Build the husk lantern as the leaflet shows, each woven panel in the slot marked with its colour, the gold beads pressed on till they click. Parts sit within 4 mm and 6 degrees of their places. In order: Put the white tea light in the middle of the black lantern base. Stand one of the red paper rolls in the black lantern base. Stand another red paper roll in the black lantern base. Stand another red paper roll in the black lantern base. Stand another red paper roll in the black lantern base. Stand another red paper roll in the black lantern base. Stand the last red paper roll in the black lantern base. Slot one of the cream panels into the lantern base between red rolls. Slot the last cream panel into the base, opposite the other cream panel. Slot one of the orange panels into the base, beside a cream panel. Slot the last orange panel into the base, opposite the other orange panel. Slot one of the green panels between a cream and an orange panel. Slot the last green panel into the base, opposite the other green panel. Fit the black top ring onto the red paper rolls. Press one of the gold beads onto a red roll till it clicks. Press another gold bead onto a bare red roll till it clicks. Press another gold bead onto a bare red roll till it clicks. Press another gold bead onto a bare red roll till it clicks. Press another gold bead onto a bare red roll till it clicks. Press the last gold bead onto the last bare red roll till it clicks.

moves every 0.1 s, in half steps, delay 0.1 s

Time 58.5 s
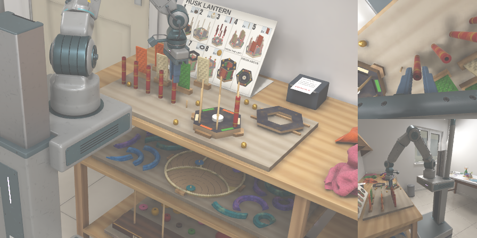C530 R510732718499600500459500591015e449611705

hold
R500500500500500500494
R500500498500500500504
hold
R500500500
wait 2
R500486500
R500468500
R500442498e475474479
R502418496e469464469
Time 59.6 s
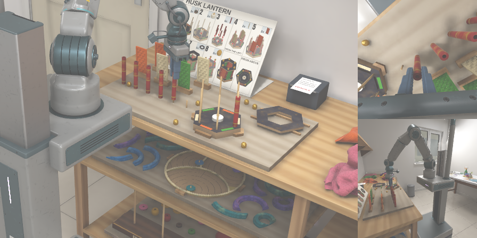C530 R510723718500600500459500591016e446607703

R510402486e475456457
R519400471
R529406455
R538416443
R548434428
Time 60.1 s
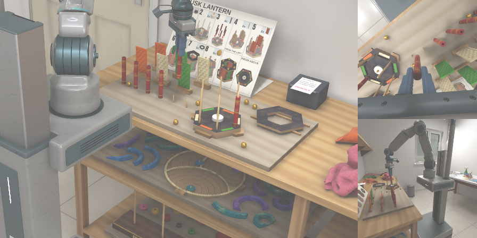C530 R516699710500600500459500591015e443595689

R555448418e525480465
R559462412
R559472412
R559480412
R557484414
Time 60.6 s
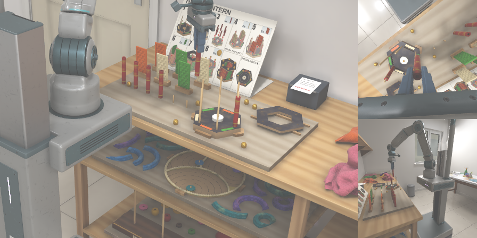C530 R532689684499600500459499591015e453591680

R553490418e544504491
R552494424
R546504432
R540514441
R525520463
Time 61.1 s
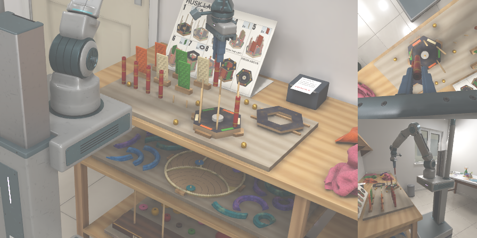C530 R544689666499600500459499591015e465593677

R510524486
R502516496
hold
hold
hold
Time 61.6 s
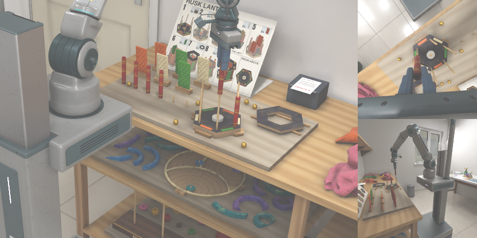C530 R545693664499600500459499591015e468594678

hold
hold
R500504500
R500510502
R500516502
R500520500
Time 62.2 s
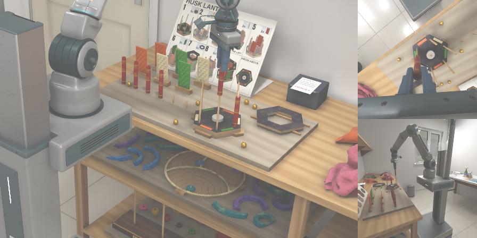C530 R545695665499600500459499591015e469595678

R500536498
R500552500e521520519
R500562500
R500568500
R500570500
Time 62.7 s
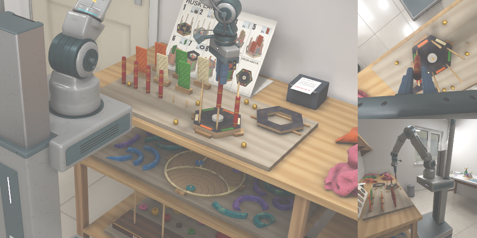C530 R545709665499600500459499591015e475600682

R500568500
R500562500
R498554498e525528515
R498540500e516522513
R500524500e510512506
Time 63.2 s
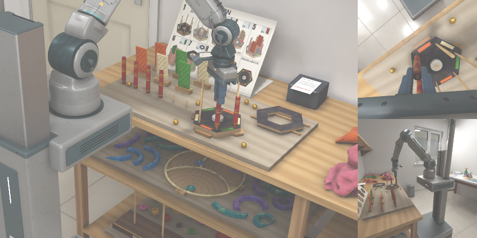C530 R545724664499600500459499591015e483607685

Re504504502
R500502500
hold
hold
R500500500498500500521
hold
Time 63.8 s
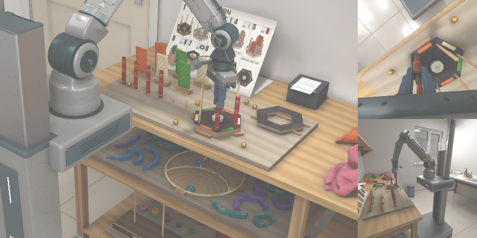C530 R545726664499600500459499591017e483608686

hold
hold
R500498500
R500488500
R500472500
R498444502
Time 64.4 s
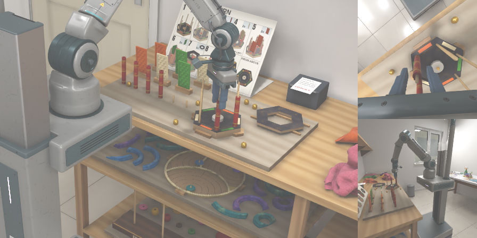C530 R545723665499600499459500591036e482607686

R494424508
R481418523
R469428537500500500500
R456456557
R444486574e438486514
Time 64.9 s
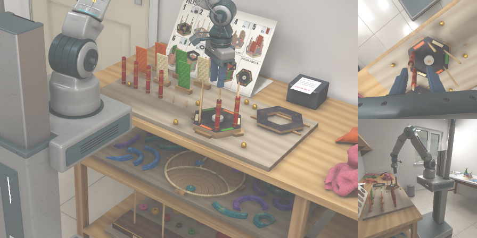C530 R539705673500600500459500591036e466597683

R439510582e443496524
R437520584e449500526
R435522584e451502524
R435522584502500500500e453506524
R437524582e455510525
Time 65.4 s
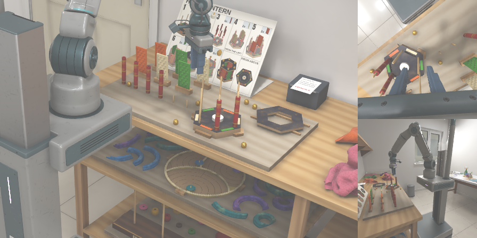C530 R524708693500600499459501591036e452597689

R439524580e457514525
R441524578
R444524574
R446526570
R450528566
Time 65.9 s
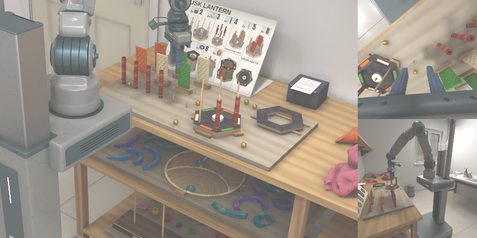C530 R506716716500600499459501591036e441601696

R456532559e473526531
R462536551
R475534533
R490528514
R498516502
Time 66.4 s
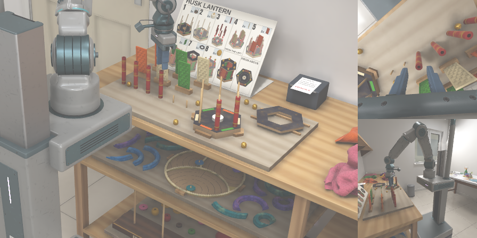C530 R498724727500600499459501591036e437607703

hold
hold
hold
R500506500
R500514500
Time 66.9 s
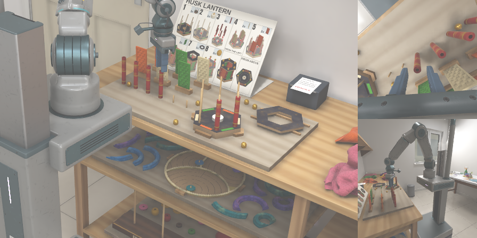C530 R498725727500600500459500591036e437607703

R500522500
R500526500
R500522500
R500516500
R500510500
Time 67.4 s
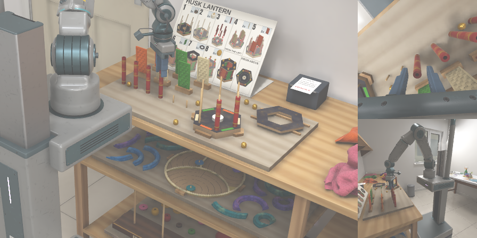C530 R498731727500600500459500591036e440610706

hold
hold
R500498500500500500474
hold
hold
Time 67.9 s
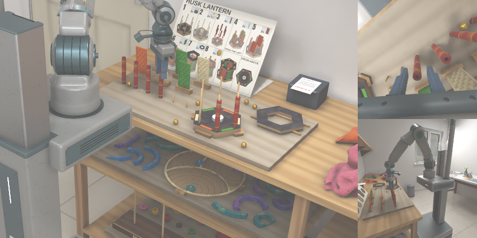C530 R498732727500600500459500591019e440610706

hold
hold
R500500500500500500494
R500500500500500500504
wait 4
R500488498
R500472498
R502446498e481476477
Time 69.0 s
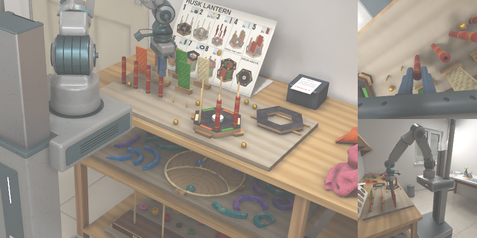C530 R498729727500600500459500591015e439609705

R506424498e479468467
R520410487e489462460
R539408477e505464460
R559420466e521472467
R571434458e533480475
